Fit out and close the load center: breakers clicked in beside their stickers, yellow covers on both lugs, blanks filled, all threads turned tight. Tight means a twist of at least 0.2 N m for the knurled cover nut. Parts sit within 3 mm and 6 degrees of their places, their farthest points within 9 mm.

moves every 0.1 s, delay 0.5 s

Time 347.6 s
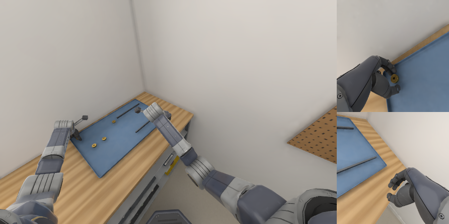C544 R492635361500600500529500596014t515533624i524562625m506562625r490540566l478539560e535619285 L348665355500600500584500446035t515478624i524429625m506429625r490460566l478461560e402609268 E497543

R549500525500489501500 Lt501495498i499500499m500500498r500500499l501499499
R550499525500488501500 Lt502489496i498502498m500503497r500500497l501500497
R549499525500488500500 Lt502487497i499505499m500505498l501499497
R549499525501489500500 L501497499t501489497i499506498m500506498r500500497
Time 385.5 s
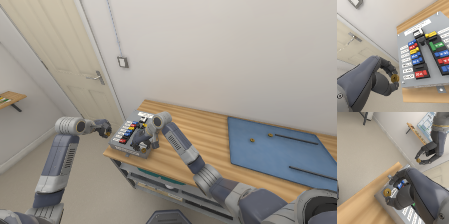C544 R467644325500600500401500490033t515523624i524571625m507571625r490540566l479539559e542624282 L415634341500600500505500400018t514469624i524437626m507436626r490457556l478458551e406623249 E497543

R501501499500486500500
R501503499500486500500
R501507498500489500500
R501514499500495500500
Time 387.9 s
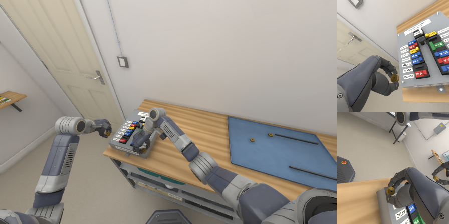C544 R467649325500600500416500446019t515528625i524562625m506563625r490540566l479539559e538618289 L415634341500600500505500400017t514469624i524437625m506437625r490457556l478458551e406623249 E497543

Rr500500497l500500498
Rr500500497l500500498
Rm499491496l500500498
Rr500501497l500501498
hold
Li498507498m501505499
R501500499500501500500r500501498l500501498
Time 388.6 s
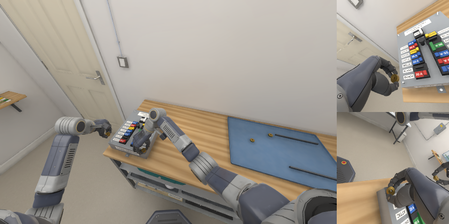C544 R467649325500600500416500446017t515530624i524561625m507563625r490540561l479540555e538618289 L415634341500600500505500400017t514469624i524437625m506437625r490457556l478458551e406623249 E497543

R501500499500508500500
R502500499500516500500
R502500499500520500500r500502499
R501499499500519500500
R501499499501511500500
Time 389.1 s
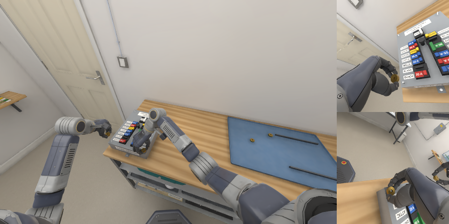C544 R467649325500600500416500446017t515530624i524561625m506562625r490541558l478541552e538618289 L415634341500600500505500400018t514469624i524437625m506437625r490457556l478458551e406623249 E497543

R501499499501504500500t507519494i498493497m500490496
Rt508522493i497492497m500489496
Rt509524491i497490496m500488494
R501499500500501501500
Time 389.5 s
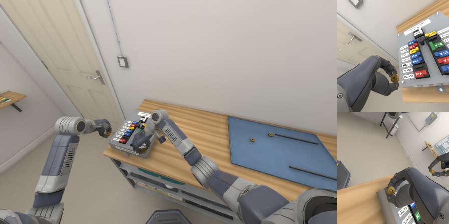C544 R468649325500600499406500467016t512530624i524561625m506562625r490542556l478542551e541623284 L415634341500600500505500400018t514469624i524437625m506436626r490457556l478458551e406623249 E497543

R501499500500508501500m500487494
R501499500500516500500
R500499500500520500500
R501499500500520500500t511523492
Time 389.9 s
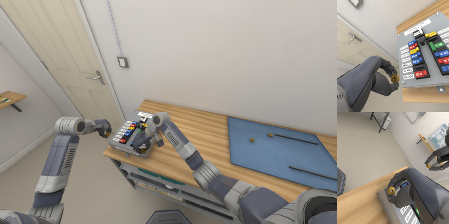C544 R468649325500600500404500473016t511531624i524561625m506562625r490543556l478542551e541624283 L415634341500600500505500400018t514469624i524437625m506436626r490457556l478458551e406623249 E497543

R501499498500512500500
Rt512523492i498488496
hold
R501499498500501500500t514523492
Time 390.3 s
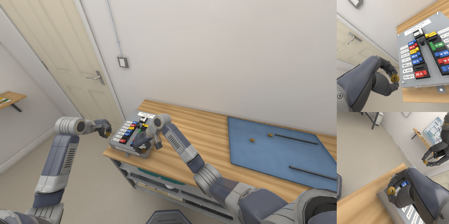C544 R468649325500600500400500492015t510531623i524561625m507562625r490543556l478542551e543626279 L415634341500600500505500400018t514469624i524437625m506436626r490457556l478458551e406623249 E497543

hold
hold
R501499498500508500500t515524491
R501499498500517500500
R501500497500520500500
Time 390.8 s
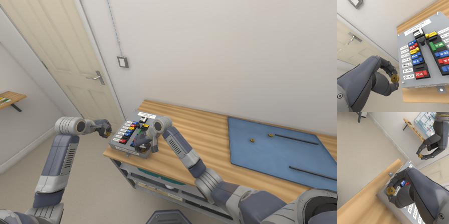C544 R468649325500600500400500502015t510531623i524561625m507562625r490543556l478542551e543628277 L415634341500600500505500400018t514469624i524437625m506436626r490457556l478458551e406623249 E497543

R501500496500519500500
R501499495500512500500t516523491i496486495m499491496 Li499507498m499506497
hold
Rt518523491
